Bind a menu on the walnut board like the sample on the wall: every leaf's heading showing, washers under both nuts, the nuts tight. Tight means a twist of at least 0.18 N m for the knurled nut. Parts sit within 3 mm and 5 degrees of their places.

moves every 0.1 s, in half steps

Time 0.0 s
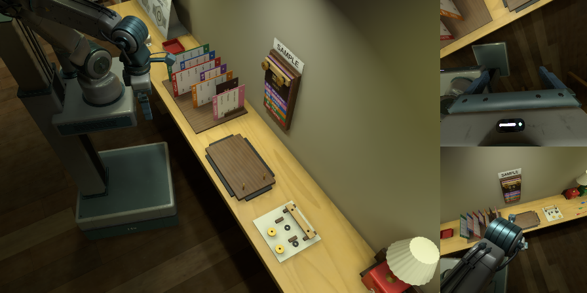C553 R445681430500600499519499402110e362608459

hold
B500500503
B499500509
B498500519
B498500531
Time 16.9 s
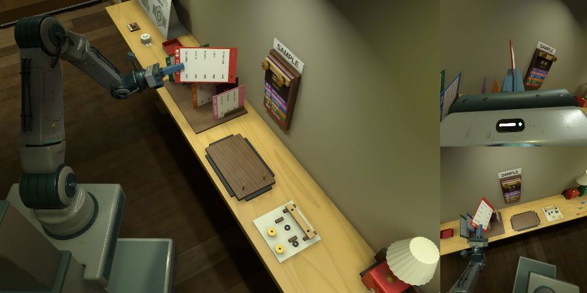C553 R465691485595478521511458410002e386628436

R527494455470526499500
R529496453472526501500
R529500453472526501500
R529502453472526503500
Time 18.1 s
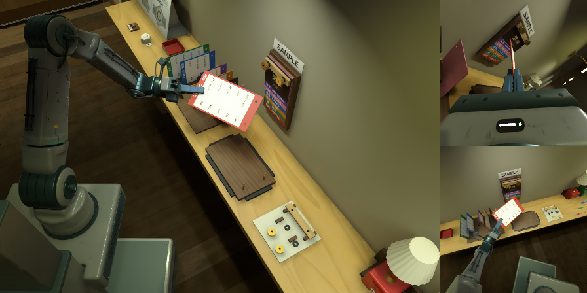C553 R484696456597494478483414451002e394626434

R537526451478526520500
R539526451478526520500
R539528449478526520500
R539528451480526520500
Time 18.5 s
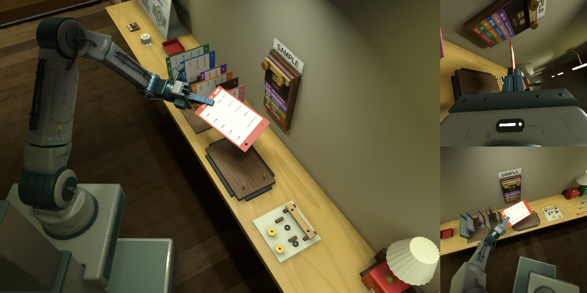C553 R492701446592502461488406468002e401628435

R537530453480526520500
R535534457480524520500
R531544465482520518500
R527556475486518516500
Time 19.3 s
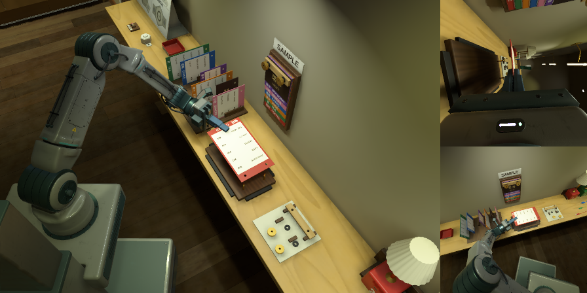C553 R503723436577508437503401490002e416646443

R504548500496504504500
R502530502496502502500
R500512502
hold
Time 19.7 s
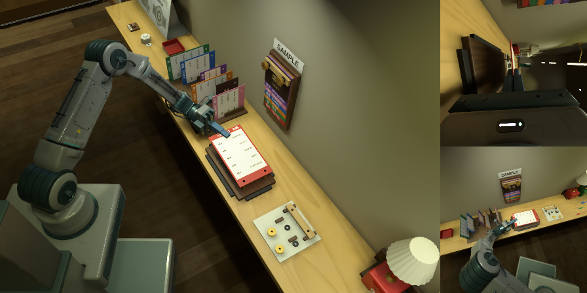C553 R503730436575508435504400493002e418652446

hold
hold
hold
R500502500
R502506498
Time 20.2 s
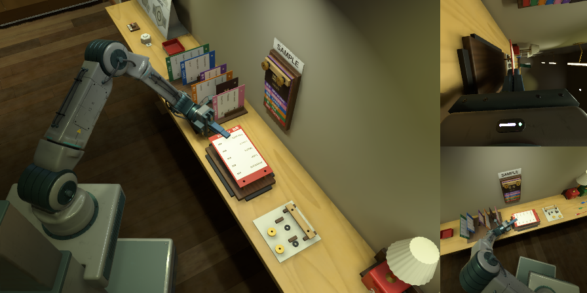C553 R503730436575508435504400493002e418652446

R502510498500502500500
R502512496
R500514498
R500516498502500502500
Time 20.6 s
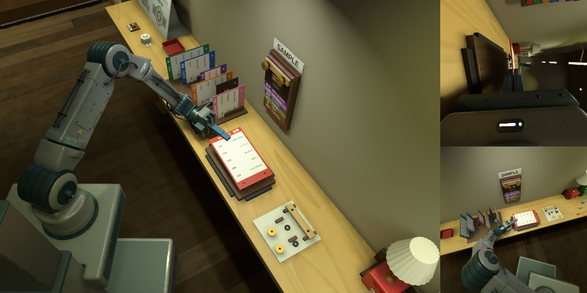C553 R503733436575508434505400493002e419654447

R500516500506500504500
R502516498508500504500
R502512498508500504500
R500510498506500504500
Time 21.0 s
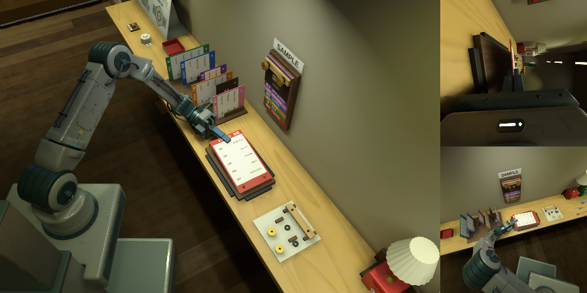C553 R504736436574514435508401488002e421654446

R500504500504500502500
hold
R500500500
hold
hold
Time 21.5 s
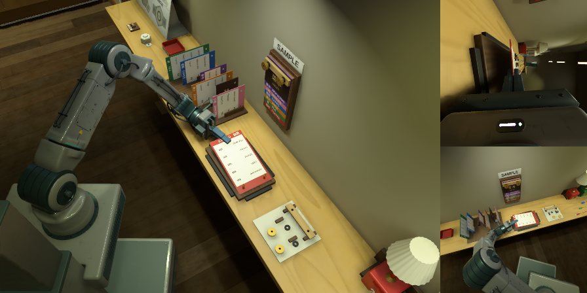C553 R504736435574515435508401486002e421653446

R500500500500500500540
R500500500500500500540
R500500500500500500535
hold
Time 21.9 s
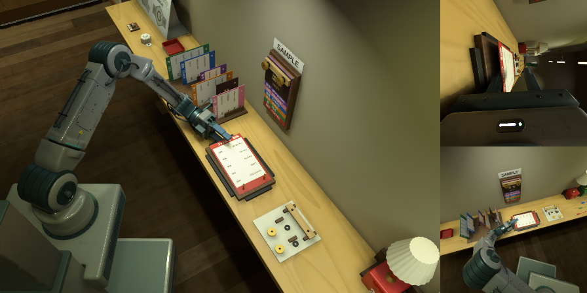C553 R504736435574515435508401486045e421653446

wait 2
R496500506500494500500
R492500514500488500500
R485500526500478500500
R481500534500472500500
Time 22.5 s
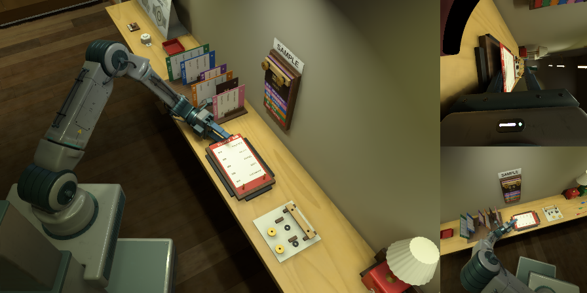C553 R502736438579515441509401487045e418652446

R473498541504468498500
R467498547510468496481
R459498551520472496500
R453498553526478495500
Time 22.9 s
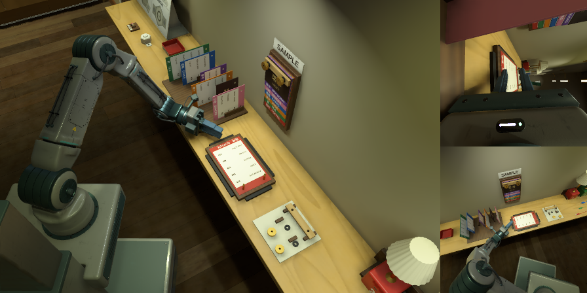C553 R496736447590517460511402482026e410648447

R447498555532480493500
R445498559534482493500
R445496559534482495500
R447496557534482495500
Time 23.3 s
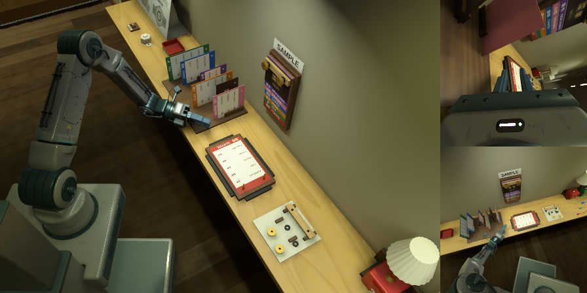C553 R485736458595520477510408462026e401644447

R447496557534482493500
R447498557534482493500
R449498559534482493500
R451498559534482493500
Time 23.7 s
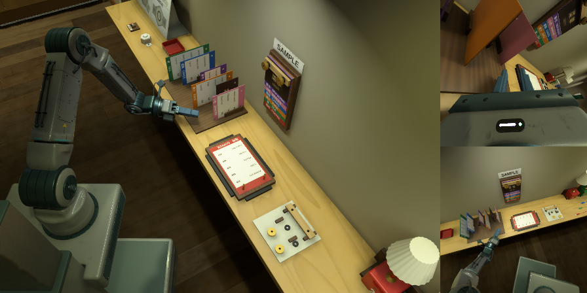C553 R474735470598519494512419442026e394643447

R451500561534482493500
R453498561534482493500
R453498561534482495500e478510508
R455496561534482495500
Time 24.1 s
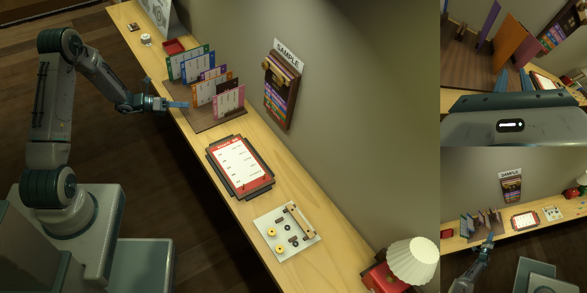C553 R464735482598514510517435426026e388644449

R455496563534482493500
R457496563534482493500
R457496561534482493500
R459494563534482493500
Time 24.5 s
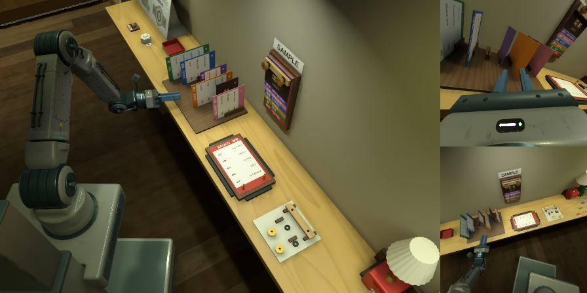C553 R455734494597506525525453415026e383648451

R459496563534482493500
R461496565534482493500
R463496565534482493500
R463496565534482493500
